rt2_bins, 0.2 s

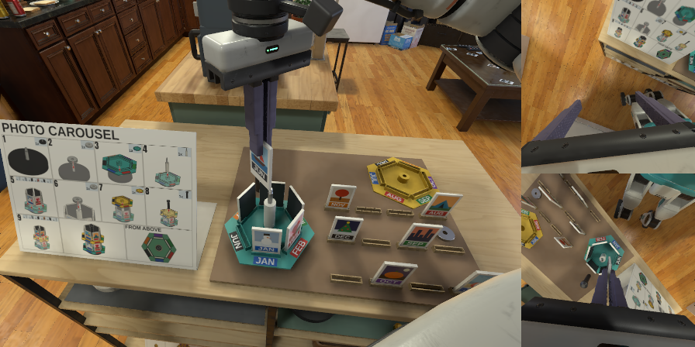R 439 -180 1097, 0 0 -100, -15 99 0, 5. L 403 363 1175, 0 0 -100, 0 -100 0, 128. Base. Head -26 44. Camera 144 -36 1349, 65 -32 -69, -44 -90 0

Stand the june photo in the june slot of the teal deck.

0 131 150 106 128 128 108 255 128 128 128 128 128 128 0 128 128 128 128 128
